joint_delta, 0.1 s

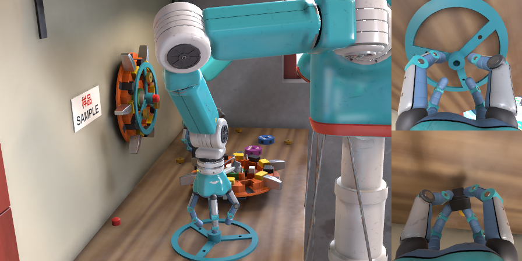R joints 69 48 -100 72 93 -54 -16, 505 -317 47, 0 0 -100, 58 81 0, 25, tips 0 -17 122, 24 0 123, 0 22 122, -18 0 121. L joints 87 40 -126 112 -112 40 -65, 336 198 50, -1 -1 -100, -96 -29 1, 50, tips 0 32 123, 32 0 124, 0 -31 123, -31 0 123. Torso joints 578. Base. Camera 98 1233 592, 24 -93 -29, -97 -24 -5

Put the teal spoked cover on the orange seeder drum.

R542541506581492463567485t500510495i481500492m501486494r510500496 L500500500500499500500501t500500500i500500500m500500500r500500500 B500500500
